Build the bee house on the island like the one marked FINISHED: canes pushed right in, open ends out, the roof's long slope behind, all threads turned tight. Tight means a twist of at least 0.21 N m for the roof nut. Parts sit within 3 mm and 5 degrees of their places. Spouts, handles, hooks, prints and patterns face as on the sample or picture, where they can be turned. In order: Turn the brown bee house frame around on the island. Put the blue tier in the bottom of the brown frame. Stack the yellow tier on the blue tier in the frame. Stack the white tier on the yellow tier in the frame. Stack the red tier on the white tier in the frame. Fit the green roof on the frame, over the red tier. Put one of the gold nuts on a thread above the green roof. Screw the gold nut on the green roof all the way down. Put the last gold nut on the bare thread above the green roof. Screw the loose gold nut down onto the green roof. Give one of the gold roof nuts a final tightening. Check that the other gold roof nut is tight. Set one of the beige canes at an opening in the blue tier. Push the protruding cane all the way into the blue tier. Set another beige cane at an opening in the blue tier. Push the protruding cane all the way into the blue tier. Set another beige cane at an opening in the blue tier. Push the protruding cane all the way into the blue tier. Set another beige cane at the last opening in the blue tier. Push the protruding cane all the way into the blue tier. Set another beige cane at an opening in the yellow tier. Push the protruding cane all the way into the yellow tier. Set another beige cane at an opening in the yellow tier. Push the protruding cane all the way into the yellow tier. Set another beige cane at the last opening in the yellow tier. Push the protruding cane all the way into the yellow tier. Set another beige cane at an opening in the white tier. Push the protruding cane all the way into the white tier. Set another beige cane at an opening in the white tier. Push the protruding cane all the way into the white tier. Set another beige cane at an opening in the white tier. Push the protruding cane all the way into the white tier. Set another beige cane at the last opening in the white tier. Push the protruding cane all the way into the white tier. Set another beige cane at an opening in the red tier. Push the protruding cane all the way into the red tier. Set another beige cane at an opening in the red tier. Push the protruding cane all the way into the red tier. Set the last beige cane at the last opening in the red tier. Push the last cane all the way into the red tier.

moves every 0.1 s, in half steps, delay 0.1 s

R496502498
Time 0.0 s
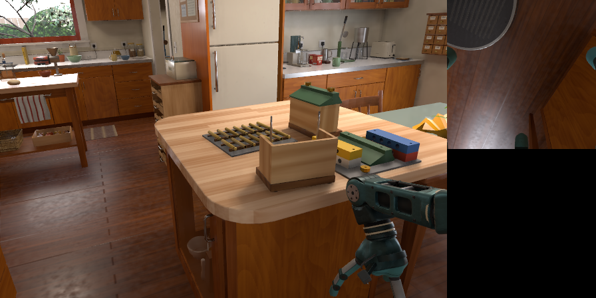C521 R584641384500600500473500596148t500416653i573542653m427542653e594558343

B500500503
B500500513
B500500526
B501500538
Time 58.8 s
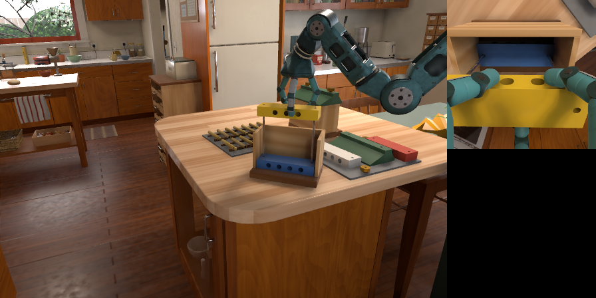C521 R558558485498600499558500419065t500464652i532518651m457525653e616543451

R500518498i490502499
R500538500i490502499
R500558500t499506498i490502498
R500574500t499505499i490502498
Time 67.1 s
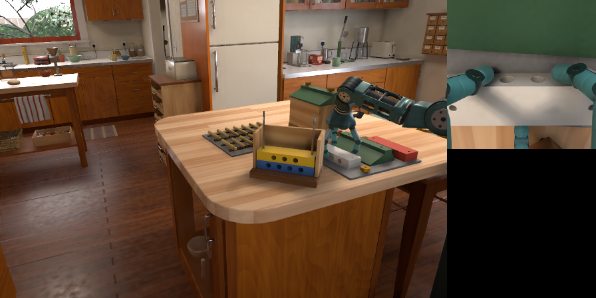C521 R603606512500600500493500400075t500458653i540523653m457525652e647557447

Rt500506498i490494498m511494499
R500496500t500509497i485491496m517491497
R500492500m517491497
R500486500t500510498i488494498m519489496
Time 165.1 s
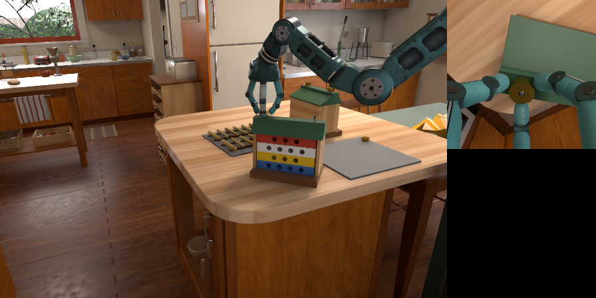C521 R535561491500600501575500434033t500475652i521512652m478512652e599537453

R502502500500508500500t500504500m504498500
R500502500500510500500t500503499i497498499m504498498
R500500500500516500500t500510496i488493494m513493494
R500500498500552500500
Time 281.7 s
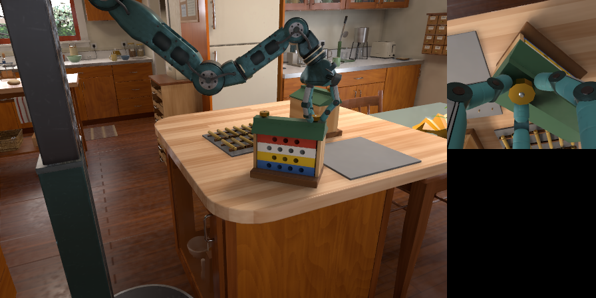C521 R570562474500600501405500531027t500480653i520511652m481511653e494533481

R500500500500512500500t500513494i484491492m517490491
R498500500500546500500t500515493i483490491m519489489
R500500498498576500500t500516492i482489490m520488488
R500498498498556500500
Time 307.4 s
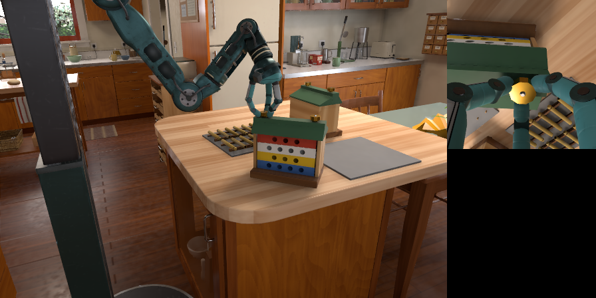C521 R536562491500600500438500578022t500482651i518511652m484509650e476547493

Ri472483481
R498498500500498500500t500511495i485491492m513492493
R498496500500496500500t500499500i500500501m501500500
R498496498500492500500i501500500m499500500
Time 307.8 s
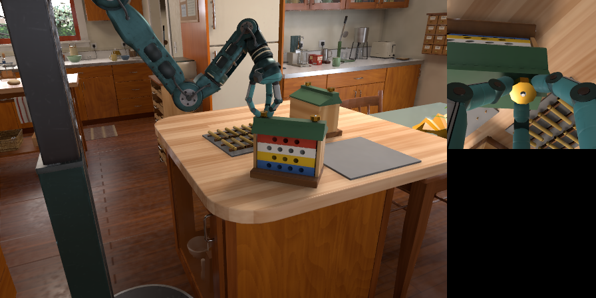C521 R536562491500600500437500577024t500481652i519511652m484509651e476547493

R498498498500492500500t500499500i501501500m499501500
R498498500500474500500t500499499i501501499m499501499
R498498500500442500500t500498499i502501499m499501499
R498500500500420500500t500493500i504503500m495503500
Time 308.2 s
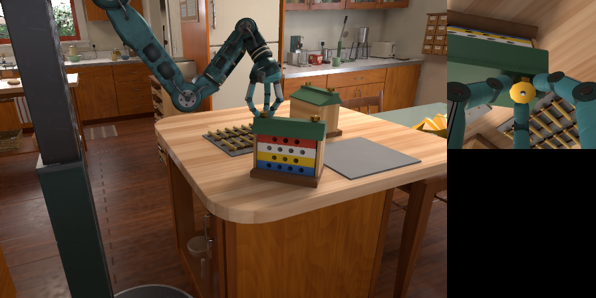C521 R536561491500600500420500561029t500479651i521512652m481511651e474548492

R498500498500412500500t500493501m494503501
R500500498500430500500t500495501i502501501m496502502
R502500500500466498500m498501501
hold
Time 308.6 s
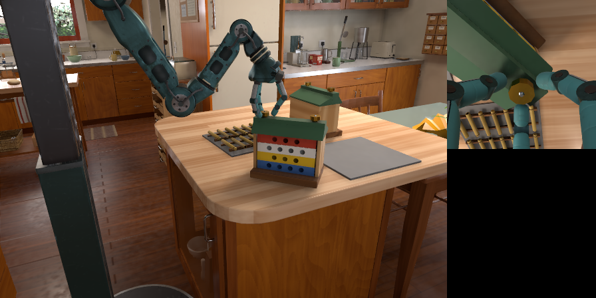C521 R535561490500600499401500517039t500472652i524514652m476514652e471550488

R500500502
hold
R500500500502502500500t500504500i495497500m504498500
R500502498500504502500
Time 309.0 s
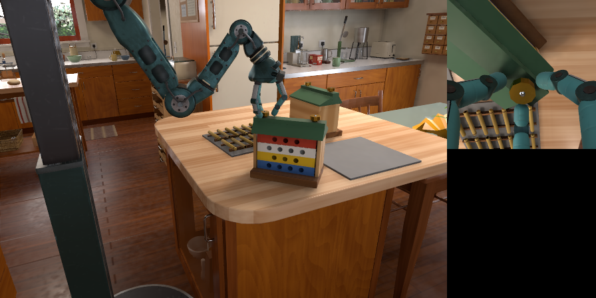C521 R536561491501600500401501517038t500473652i523513653m477514652e471550488

R500502498500506502500t500505500
R500500500500506500500t500504500i495497500m504498500
R500500502500506500500t500504500m504498500
R500500502500506500500t500504500m504498500
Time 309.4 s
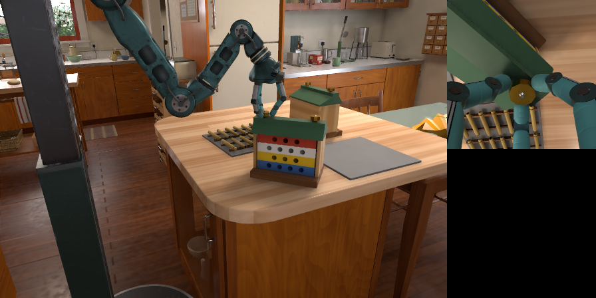C521 R535562490500600500402500521027t500479652i518511653m481511653e471550488

R500500500500524500500t500504498i493496496m505497497
R500500500500556500500t500511494i483490490m515492491
R500500502500558500500t500514493i480489488m518490489
R502498502500530498500i481489489m519489489
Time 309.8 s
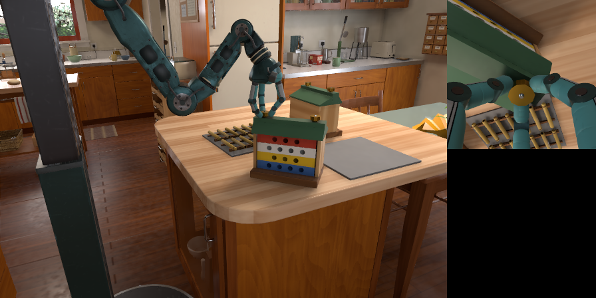C521 R535562490500600500413500550023t500481651i516510652m482511652e473549491

Rt500517491i476486484m525486485
Rt500520489i472484481m528484481
R502498504t500521488i471484479m530483479
R502498504500520500500
R502498504500554500500
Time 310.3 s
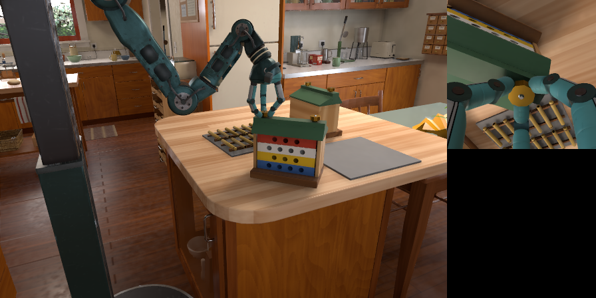C521 R535562490500600500416500554022t500482651i516509651m482511651e473549491

R502498504500558500500i472484480
R504496504500532498500
hold
hold
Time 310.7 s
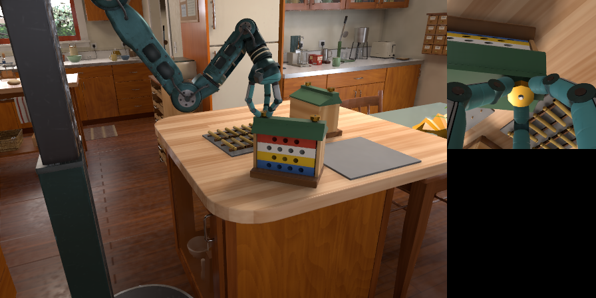C521 R535562491500600500434500575022t500482651i516509651m481511652e475548493

R504498500500504500500
hold
Ri472485480
R504496500500500500500t500511495i485492492m517491492
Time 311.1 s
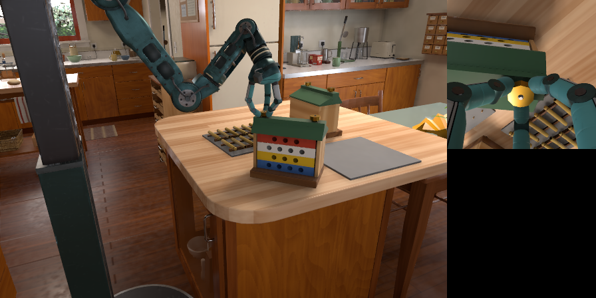C521 R535562491500600500435500576022t500482651i516509651m481511652e475547493

R504496500500496500500t500501500i499500500m501500500
R504496498500494498500t500499500i501500500m499500500
R504496498500494498500t500499500i501501500m499501500
R502498500500476500500t500498499i501500499m499501499
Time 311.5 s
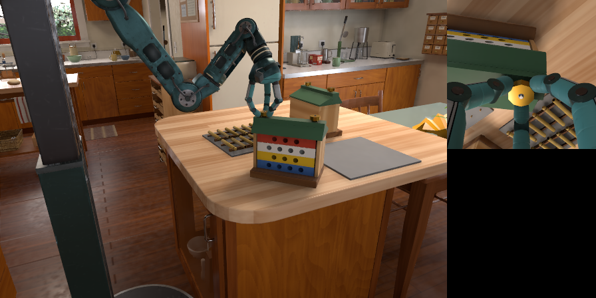C521 R535561491500600500432500573027t500480651i518510652m479512653e475547493

R500500500500446500500t500497500i501501499m499501499
R500500498500424500500t500496500i502501499m497502500
R500500498500418500500m498501500
R500500500500436500500t500497501i504502501
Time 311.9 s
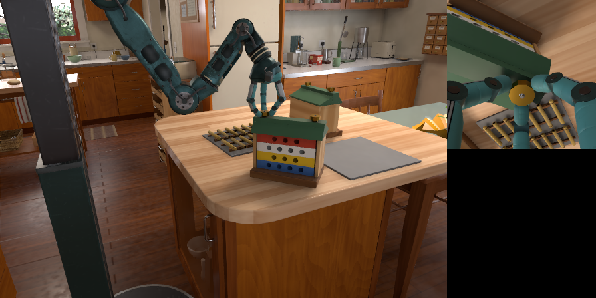C521 R536561490500600500407500538032t500477651i520511651m477513652e472550489

R500498500500468498500t500497501
R500500500t500497501i503502501m499500501
hold
hold
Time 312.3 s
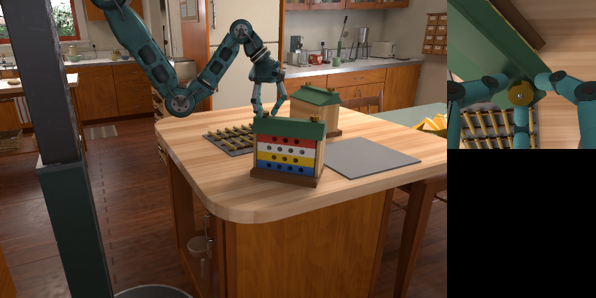C521 R536561490500600499401500517037t500474652i523513652m476514652e471550488

Rt500499500
R500500502500502500500t500504501i496498500m505497500
R500502504500504500500
R500502504500506500500t500504500i496497500m505497500
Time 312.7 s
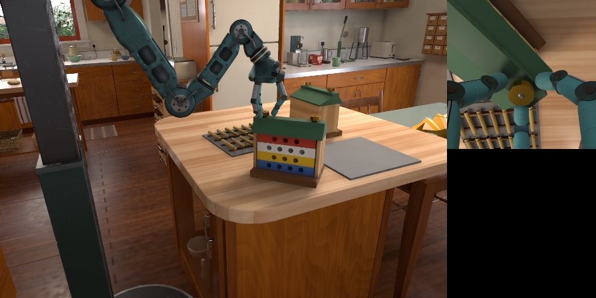C521 R536561491500600500402500518033t500476653i521512653m479512653e471550488

R500500502500506500500t500506500i495497500m505497500
R500500500500506500500t500502499i499500499m502499499
R500500500500506500500t500507497i492495496m509495495
R500500498500526500500t500512494i484491491m517490490
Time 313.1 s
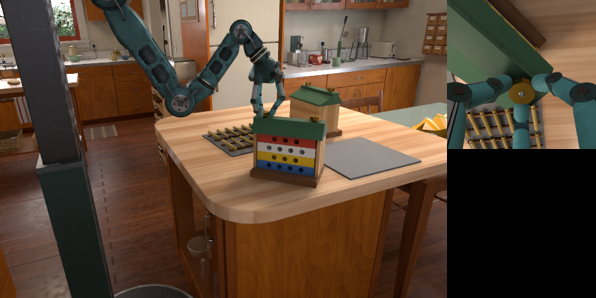C521 R535562491500600500403500523026t500479652i519511652m481511653e471550489

R500500498500558500500t500515493i482490490m519489489
R500498500500560500500t500516492i480489488m522487487
R500498500500532500500t500518490i476486485m524486485
R498498500500510500500t500520489i474485483m527485483
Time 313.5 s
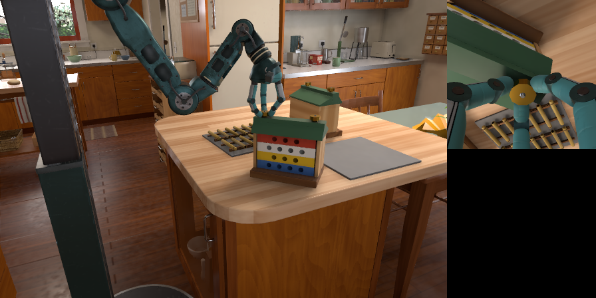C521 R536562491500600500415500553023t500481651i517510651m483510651e473549491

Rt500522488i472484480m529483480
R500498502
R500498502500520500500i473484481m530483479
R500498502500556500500
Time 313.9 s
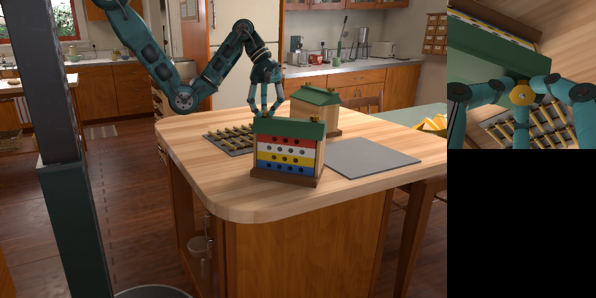C521 R536562491500600500419500558022t500482651i516509651m482510652e473549492

R500498502500562500500
R502498504500534500500
R502498504500512500500
hold
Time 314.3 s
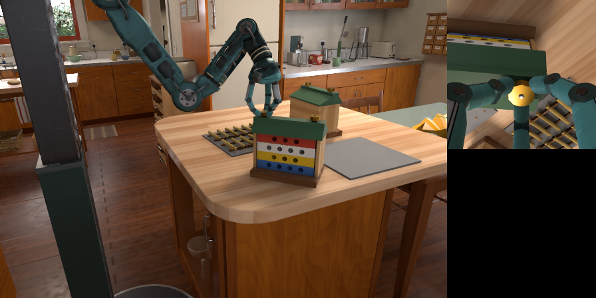C521 R535562491500600500437500578022t500482651i516509651m481511652e475547493

hold
Rt500511495i485492492m517490491
R502496500t500501500i499500500m501500500
Rt500499500i501500500m499500500
R504498500t500499500i501501500m499501500
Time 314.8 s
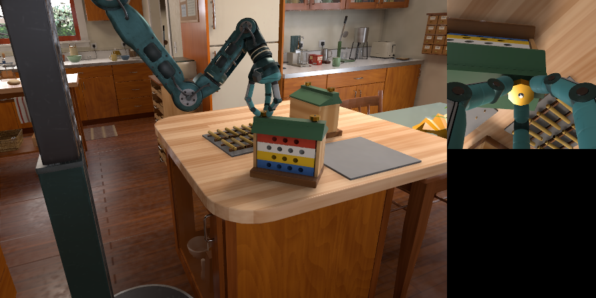C521 R535561491500600500438500578026t500480652i518510652m480511653e476547494

Rt500499499i501500499m499501499
Rt500498499i501501499m498501499
Rt500492500i506503500m494504500
Rt500492501i507504500
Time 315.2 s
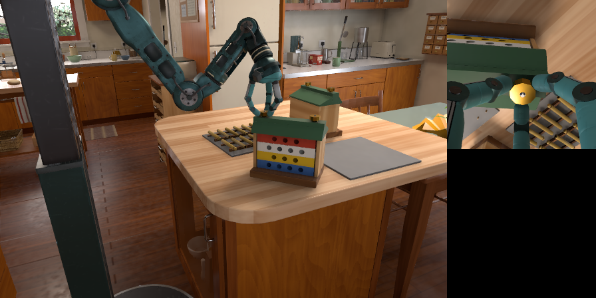C521 R536561491500600500438500579032t500477651i521512651m478513652e476547494

Rt500493502i506504501
Rt500496501i503502501
R498498500
R498496500
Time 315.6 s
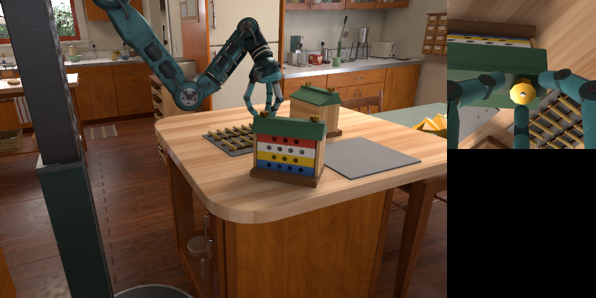C521 R536561491500600500438500579045t500470653i527515653m474515652e476547494

R500490500
R500486500
R500488500
R500492500
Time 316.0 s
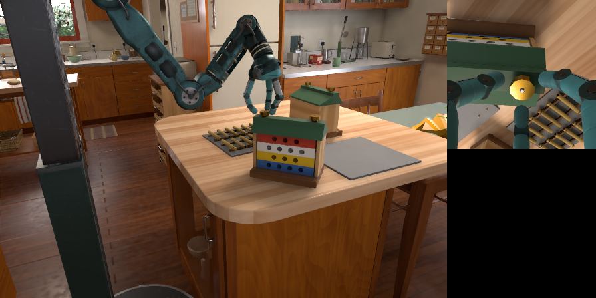C521 R536559491500600500438500579045t500470652i527515653m474515652e477546494

R500494500498498498500
R500496500
R498494500
R498490500500500496500
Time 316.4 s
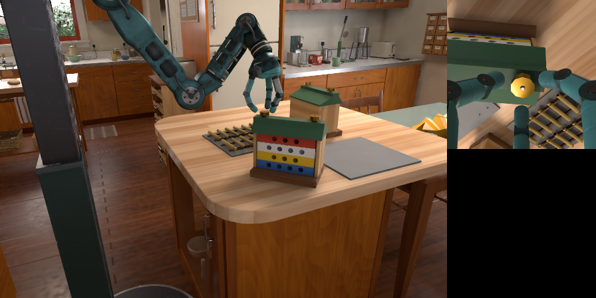C521 R535558491501600499438501578045t500470652i527515653m473515652e477546494

R502488500498500496500
R508488500498504496500
R526488498498516494500
R552490497498532490500
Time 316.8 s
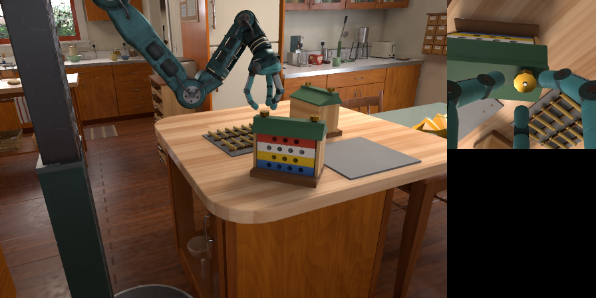C521 R538555491505600498442505581045t500470652i527515653m473515652e479544495

R576496497500548484500
R594502495500560480500
R600504493502566478500
R596506493506566478500
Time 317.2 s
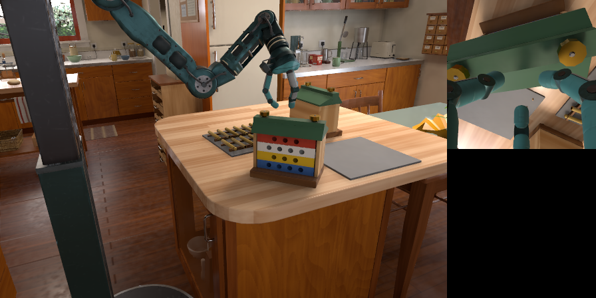C521 R557555490516598494481509598045t500470652i527515653m473515652e490535498

R588506493510566478500
R580506493512566476500
R570506493514566476500
R560508491516564474500
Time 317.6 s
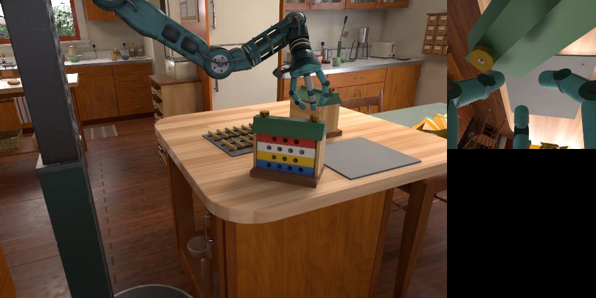C521 R575556488528595491531500595045t500470652i527515653m473515652e502521498

R550506491520562474500
R540506490522562474500
R532506488524562474500
R528506486528562476500
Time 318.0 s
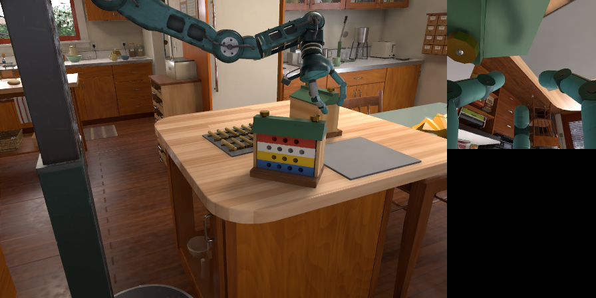C521 R585558486541590489568477569045t500470652i527515653m473515652e508511495

R522504486530560478500
R516504486532560482500
R510506486534560486500
R506504484534560490500
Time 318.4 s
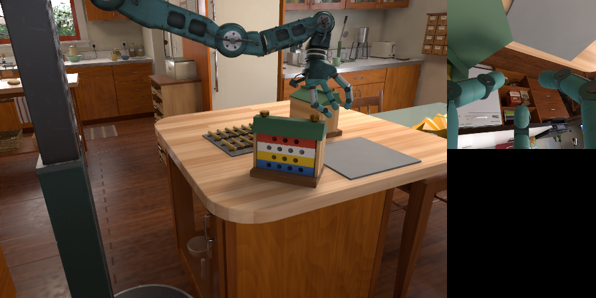C521 R589559483549587489586455525045t500470652i527515653m473515652e511508489

R500502484534560494500
R496500484534560496500
R492498484534560500500
R488498484534562504500
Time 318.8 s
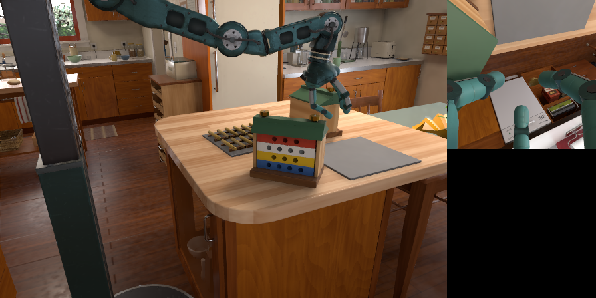C521 R588559480546588490584453473045t500470652i527515653m473515652e511507482

R486494484534562508500
R482490484532562512500
R480486486528562516500
R476486488526562518500
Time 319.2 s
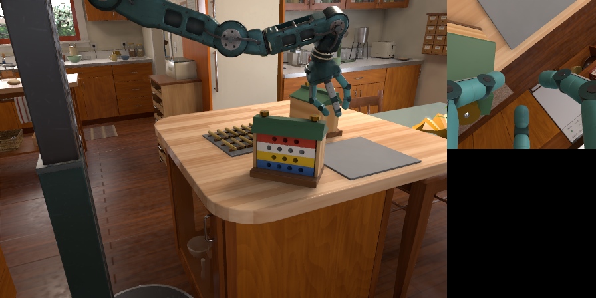C521 R584557477534594492563471428045t500470652i527515653m473515652e511506475

R472486490524562520500
R468488492520562524500
R466492494518564524500
R464498496516564524500
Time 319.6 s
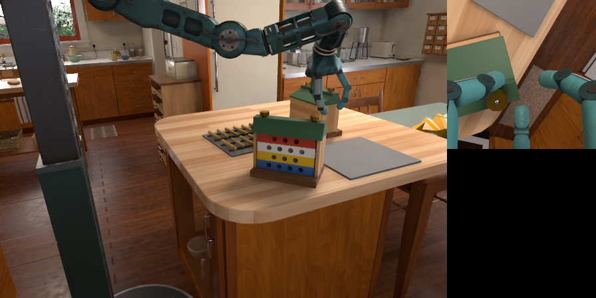C521 R577555475514599496526492404045t500470652i527515653m473515652e509508471

R464502498512556520500
R472504498508544516500
R482506500504528510500
R490506500502514506500
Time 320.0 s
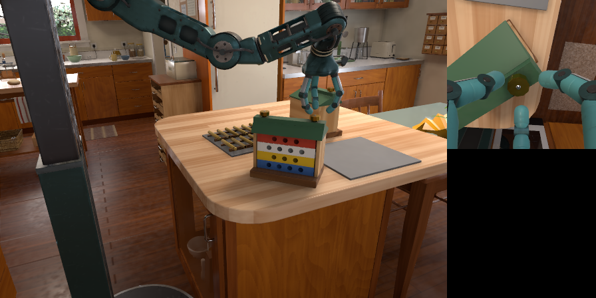C521 R571556474501600500493500400045t500470652i527515653m473515652e506514469

R496504500500506502500
R498502500
R500502500500500500500
R500500500
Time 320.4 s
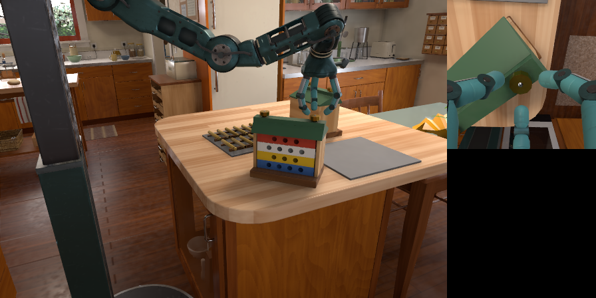C521 R570556474500600500490500400045t500470652i527515653m473515652e506515469

hold
hold
R500510502
R498522502
R498526502
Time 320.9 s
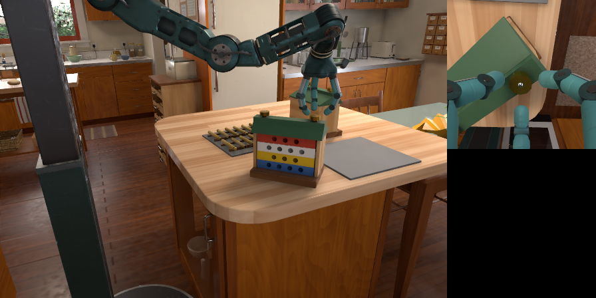C521 R570558475500600500490500400045t500470652i527515653m473515652e505516469

R498522500
R498514500
hold
hold
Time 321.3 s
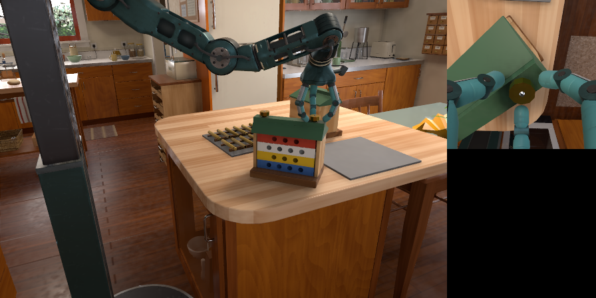C521 R570562475500600500490500400045t500470652i527515653m473515652e505517469

hold
R500498500500492500500t500502500i499499500m501499500
R500498500500482500500t500507498i491495497m509495497
R500498500500470500500t500502500i498499500m502499500
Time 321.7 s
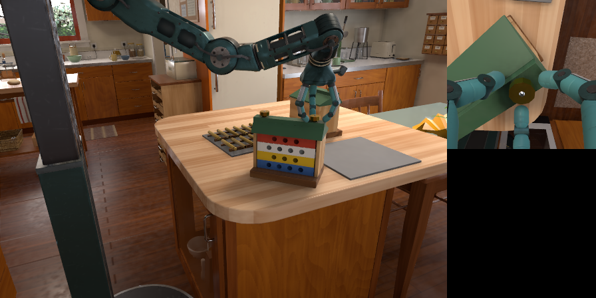C521 R570562475500600500496500400041t500472652i525514652m475514652e505516469

R500498500500462502500t500504499i494497498m505497498
R500500502500474502500t500512496i485492494m514492494
R500500502t500502500i498499500m502499500
Rt500506498i492495497m508495497
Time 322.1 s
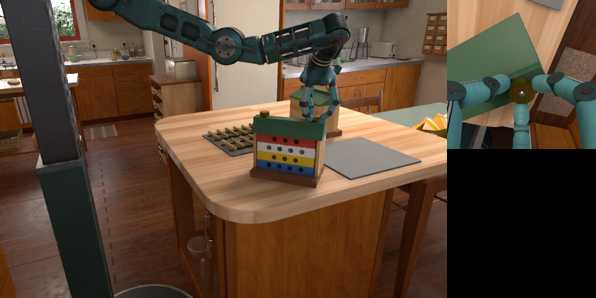C521 R570562475499600500515500401025t500479650i518510650m482511650e508511469

Rt500493503i506503503m495503503
Rt500498502i504502502
R500500500500502500500t500501500i497498499m503498499
R502502500500504500500t500514494i482489491m518490491
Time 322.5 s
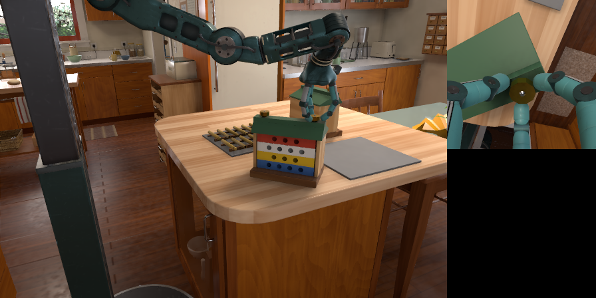C521 R570561475499600500514500401032t500476652i521512652m479512652e508511469

R502502500500506500500t500523488i471483482m529483482
R500500500500508500500t500498501i500500501m500500501
R500498500500508498500t500507498i489494495m511494495
R500500500500512498500t500516492i478487486m521488487
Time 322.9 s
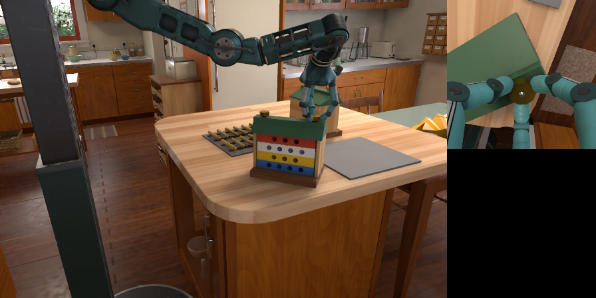C521 R570561475500600500509500400025t500479651i518510652m482510651e507512469

R500502500500544500500t500522488i471484480m528484481
R500500500500574500500
R500498498500556500500
R500500498500522500500i472484481
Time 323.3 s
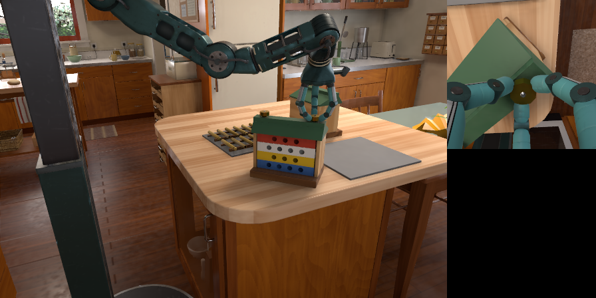C521 R570562475500600500473500404022t500482650i517510651m483510650e502521470

hold
Rt500519490
R498500500500508500500
R498500498500542500500
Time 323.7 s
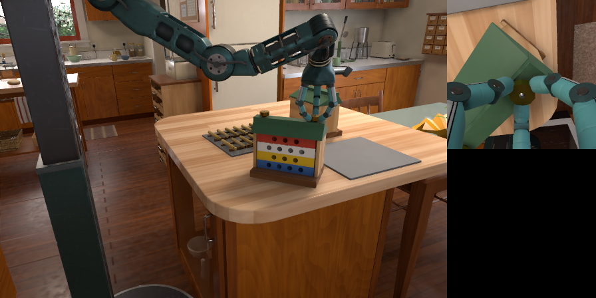C521 R570562475500600500469500405022t500482650i516510651m482510651e502521470

R498500498500574500500
R496500502500558500500
hold
hold
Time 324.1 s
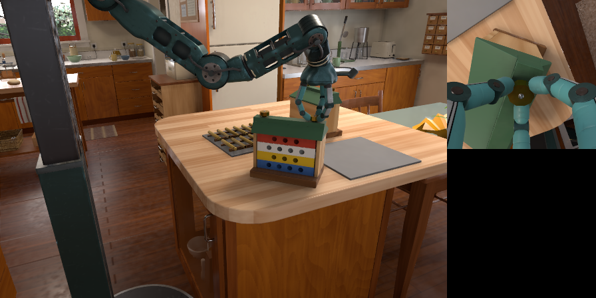C521 R571562474500600500439500421022t500482650i516509650m482511651e498527472

hold
R496498502t500510495i486492492m516491492
Rt500501500i499500500m501500500
Rt500499500i501500500m499500500
Rt500499500i501501500m499501500
R498500502500502500500t500499499i501500499m498501500
